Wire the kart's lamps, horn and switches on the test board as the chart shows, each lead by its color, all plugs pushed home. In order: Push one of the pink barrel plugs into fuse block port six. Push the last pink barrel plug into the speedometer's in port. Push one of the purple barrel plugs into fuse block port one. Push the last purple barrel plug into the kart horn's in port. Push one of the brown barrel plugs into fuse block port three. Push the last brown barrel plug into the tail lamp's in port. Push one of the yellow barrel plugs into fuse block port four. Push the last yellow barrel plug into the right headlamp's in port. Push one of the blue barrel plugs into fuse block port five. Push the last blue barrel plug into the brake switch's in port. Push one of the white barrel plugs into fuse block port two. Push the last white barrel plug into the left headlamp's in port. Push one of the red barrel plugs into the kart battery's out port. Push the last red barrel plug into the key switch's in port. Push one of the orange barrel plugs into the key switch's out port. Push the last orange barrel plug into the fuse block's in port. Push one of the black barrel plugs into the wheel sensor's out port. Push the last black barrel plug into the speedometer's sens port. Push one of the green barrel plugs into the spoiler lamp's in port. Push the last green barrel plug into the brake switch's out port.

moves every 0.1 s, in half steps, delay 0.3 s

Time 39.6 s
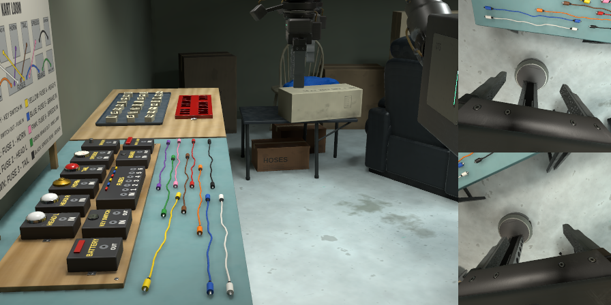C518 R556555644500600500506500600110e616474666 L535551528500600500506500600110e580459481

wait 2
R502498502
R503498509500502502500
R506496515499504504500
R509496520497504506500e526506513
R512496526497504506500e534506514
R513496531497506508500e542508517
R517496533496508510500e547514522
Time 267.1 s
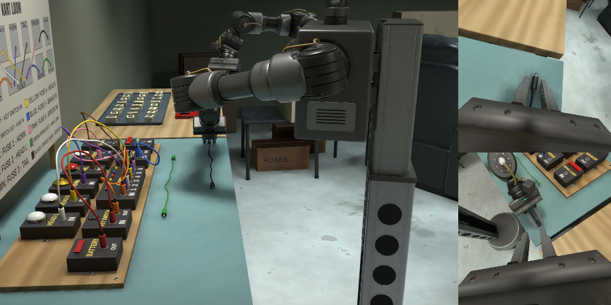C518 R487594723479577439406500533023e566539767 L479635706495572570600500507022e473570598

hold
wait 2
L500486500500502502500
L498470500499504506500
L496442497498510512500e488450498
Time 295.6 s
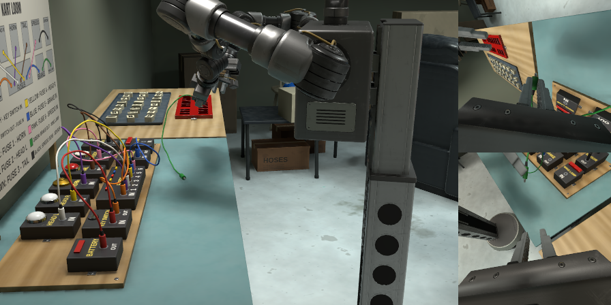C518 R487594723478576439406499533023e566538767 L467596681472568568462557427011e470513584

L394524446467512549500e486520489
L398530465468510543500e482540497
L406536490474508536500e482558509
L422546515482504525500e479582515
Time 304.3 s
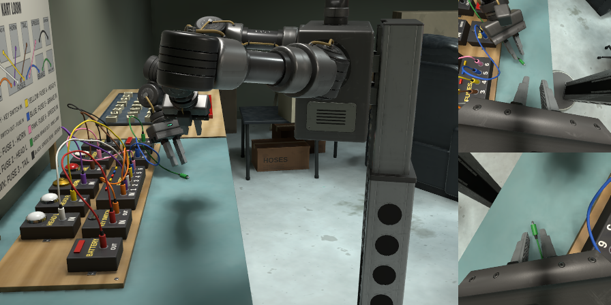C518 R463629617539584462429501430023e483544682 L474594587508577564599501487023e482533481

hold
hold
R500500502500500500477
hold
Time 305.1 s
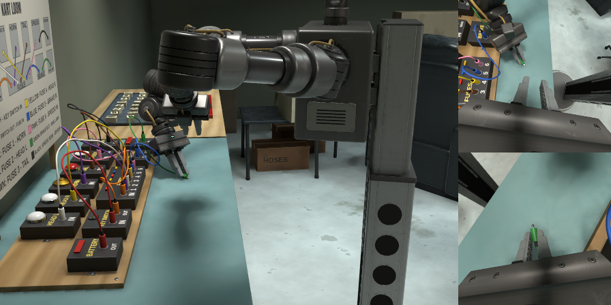C518 R465635616541582460430500429012e482548681 L474594587508577564599501487023e482533481

R504486499495500503500
R508472499491500507500
R512446500483500515500e510466571
R514428502476498524500e519466594
R507426507470498535500e526468612
R496438512468498543500e532486611
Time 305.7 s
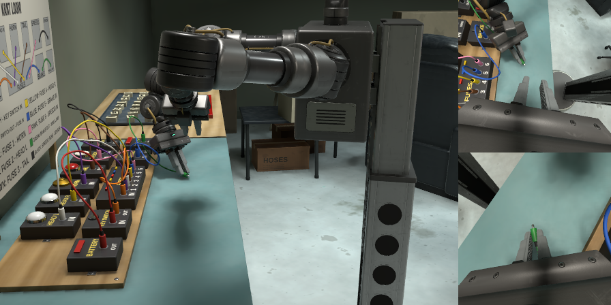C518 R465632615539582457430496429011e483546688 L474594587508577564599500487023e482533481

R483454519469498552500e537496604
R474470524474498557500e539504596
R465476529482500562500e537498581
R464478531492502561500e533498566
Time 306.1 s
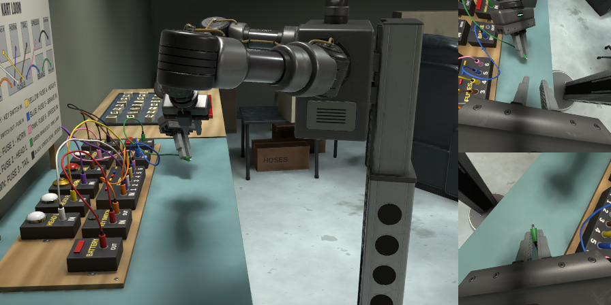C518 R466619617519580442436466431011e489541708 L475594587508577564599501487023e482533481

R464476533499504565500e531494556
R466478533507504564500
R466478535516504562500
R465478537523506559500 L500500500
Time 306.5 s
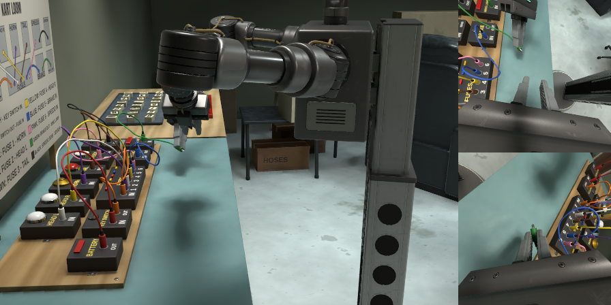C518 R459614622487575435456437436011e496541722 L474594587508577564599501487023e482533481

R467480537529506556500
R467478539536508553500
R467478539542510550500e483450459
R469478539547510544500
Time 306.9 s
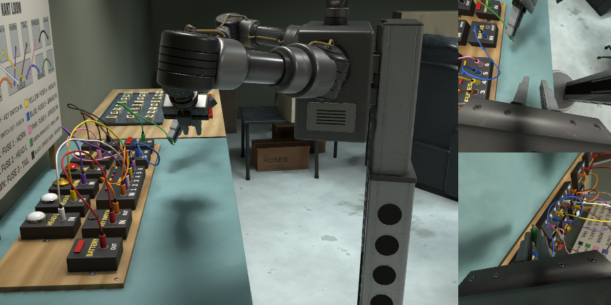C518 R453610629456570444482432429011e498538725 L474594587508577564599501487023e482533481

R469480541553512537500
R467484541556512532500
R455494539557512526500
R443508535558514520500
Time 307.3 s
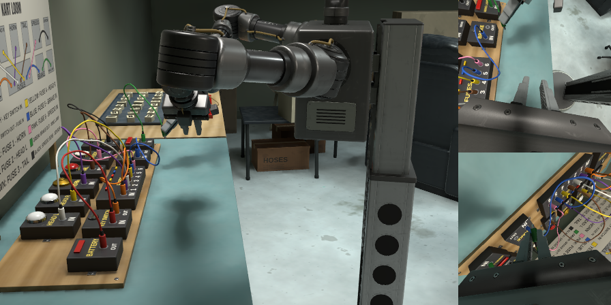C518 R448606636434566463496448415011e496531719 L474594587508577564599501487023e482533482

R435528528550514515500e469496371
R434542517539512511500e474524402
R445552511523508506500e479544444
R460552508512504502500e484548475
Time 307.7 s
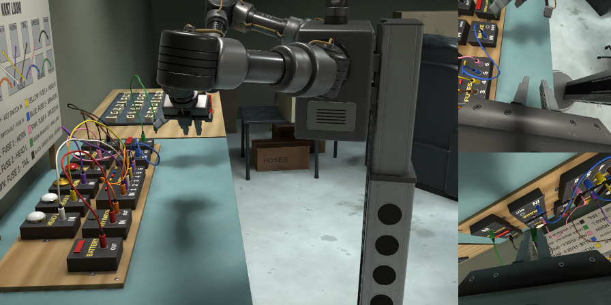C518 R438605644420560495495485401011e488521692 L475594587508577564599501487023e482533482

R479542505e490540498
R489528504e494532509
R496512501e498516510
Re499508506
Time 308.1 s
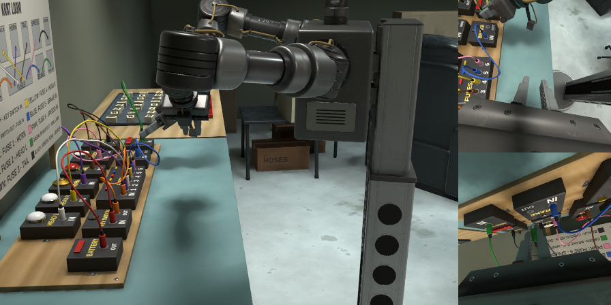C518 R429615646418557507491500400011e485529685 L474594587508577564599501487023e482533482

hold
hold
hold
hold
